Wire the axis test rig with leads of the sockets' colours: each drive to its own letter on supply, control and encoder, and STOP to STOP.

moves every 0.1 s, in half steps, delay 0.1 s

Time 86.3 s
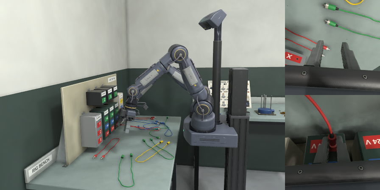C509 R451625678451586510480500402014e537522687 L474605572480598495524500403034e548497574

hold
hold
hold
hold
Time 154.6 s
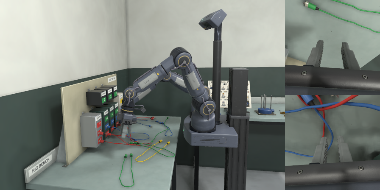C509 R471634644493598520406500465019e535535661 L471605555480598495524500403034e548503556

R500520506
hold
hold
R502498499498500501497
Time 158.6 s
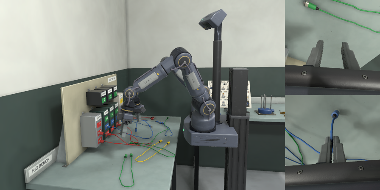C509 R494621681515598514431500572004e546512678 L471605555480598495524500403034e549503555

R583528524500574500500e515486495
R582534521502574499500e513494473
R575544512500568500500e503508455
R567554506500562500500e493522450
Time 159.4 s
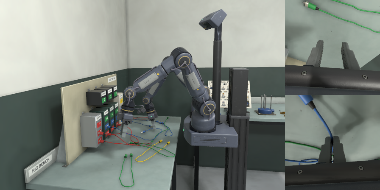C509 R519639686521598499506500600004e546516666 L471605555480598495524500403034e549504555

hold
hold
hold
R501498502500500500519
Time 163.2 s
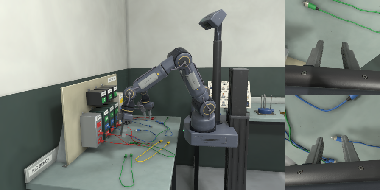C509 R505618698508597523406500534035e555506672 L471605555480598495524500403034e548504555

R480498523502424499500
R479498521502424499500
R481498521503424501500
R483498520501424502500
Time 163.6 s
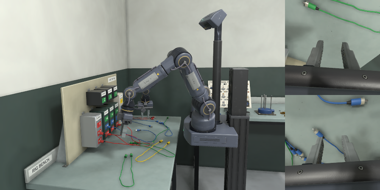C509 R501618702496597526401501484035e556504677 L471605555480598495524500403034e548504555

R487498519501424502500
R487498519503422501500
R490498516503424501500
R492498515501422502500
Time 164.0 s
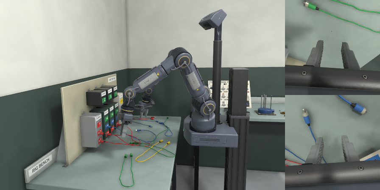C509 R497618706480596519431501427035e559501693 L471605555480598495524500403034e548504555

R496498514501424502500
R500498513501424502500
R504498511499424503500
R504498513499422503500
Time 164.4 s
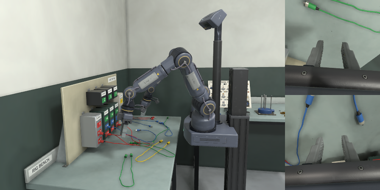C509 R496618709472596506481500402035e563501712 L471605555480598495524500403034e548504555

R508498512499422503500
R511498509499422503500
R513498508499424503500
R514500510499424503500
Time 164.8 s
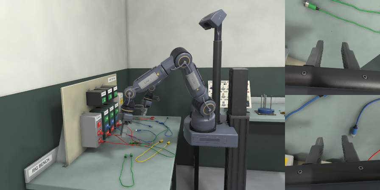C509 R498618711472595488538500408035e569507730 L471605555480598495524500403034e548504555

R516500512499422503500
R518498509499422503500
R519498509499420503500
R518498511498420501500
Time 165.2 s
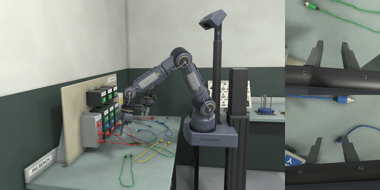C509 R500618713480595475578500437035e572512740 L471605555480598495524500403034e548504555

R519500513498422501500
R519500513496422501500
R521498512496424501500
R519500515498424501500
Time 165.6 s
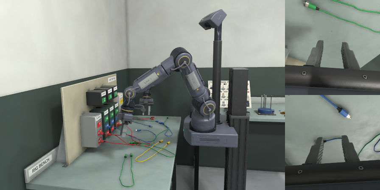C509 R504618716497594466600500492035e571521748 L471605555480598495524500403034e548504555

R519512515500426500500
R517526514499430498500
R513542508497444499500
R508550506498460501500
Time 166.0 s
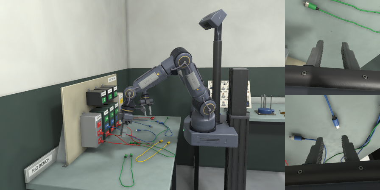C509 R508620719516594469589500545035e567528750 L471605555480598495524500403034e548504555

R505534503500478500500
hold
R502500499
hold
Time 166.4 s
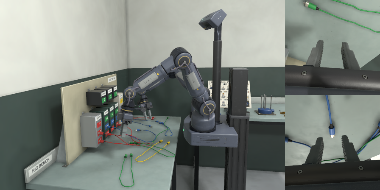C509 R509627719522593472579500561035e563534751 L471605555480598495524500403034e549504555

R502502499
R505520494e495516506
R508540487e492526509
R512548486
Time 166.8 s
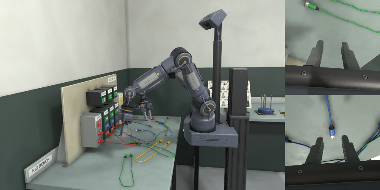C509 R509629719522593472579500561035e562535752 L471605555480598495524500403034e549504555

R510544486501502502500
R511538488
R510532491
R506518494
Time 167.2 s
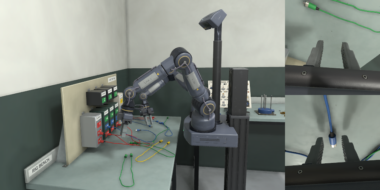C509 R511639716521593472580500560035e560540753 L471605555480598495524500403034e549504555

hold
hold
R502500499500500500466
hold
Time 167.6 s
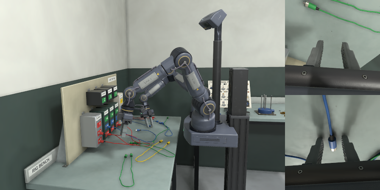C509 R512642715521594472580500560035e560541753 L471605555480598495524500403034e549504555

hold
hold
hold
hold
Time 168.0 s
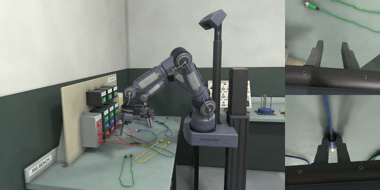C509 R512642715521594472580500560014e559541753 L471605555480598495524500403034e549504555

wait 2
R520470496500506500500
R535440491500516500500
R529426485500540500500
R511432480498562501500
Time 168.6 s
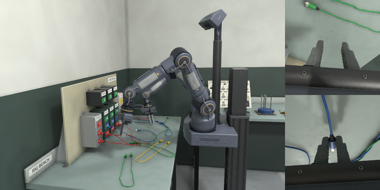C509 R516631713517594469588500547014e567531752 L471605555480598495524500403034e549504555

R484456482498572501500
R459478483500578500500
R449492484499578498500
R448494487500580500500
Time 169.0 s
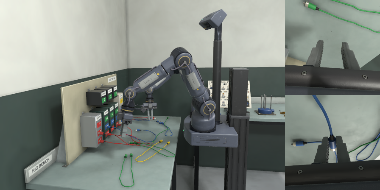C509 R511625710500594465600500500014e571524750 L471605555480598495524500403034e548504555

R448494489501580502500
R448492489501580502500
R448492489500578500500
R451494490500578500500
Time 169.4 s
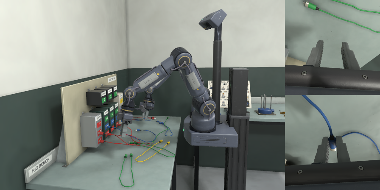C509 R498624707478593472579500438014e566517740 L471605555480598495524500403034e549504555

R451494492500578500500
R451492492500582500500
R452492494500580500500
R450496495500578500500
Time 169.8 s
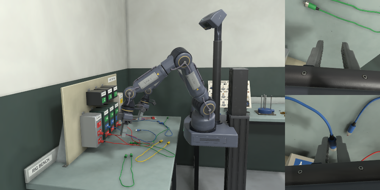C509 R488623706467594487538500407014e560511728 L471605555480598495524500403034e549504556

R441500499500572500500
R432506504501560502500
R432512509501544502500
R438516511500530500500
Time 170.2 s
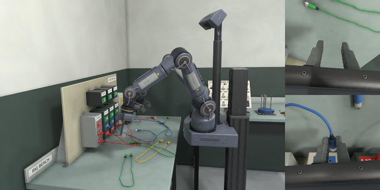C509 R474624706464593504490500401014e550510707 L471605555480598495524500403034e549504556

R465510509500514500500
hold
R503498501
R503498501
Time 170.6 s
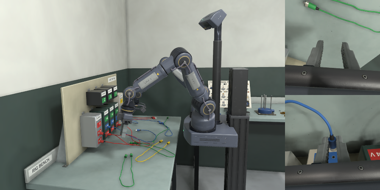C509 R468626707465593507480500402014e544515702 L471605555480598495524500403034e549504555

hold
hold
hold
hold
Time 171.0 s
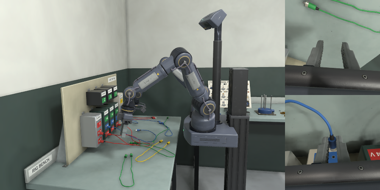C509 R468626707465593507481500402014e544515703 L471605555480598495524500403034e549504555

hold
R487498506
R472496511
R469496510
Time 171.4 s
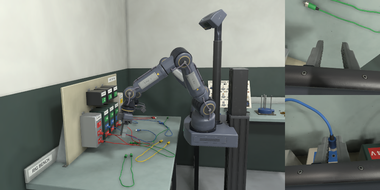C509 R465626708465593507481500402014e542517703 L471605555480598495524500403034e549504555

R476496505501500502500
R483498505
R480498504
R478498505
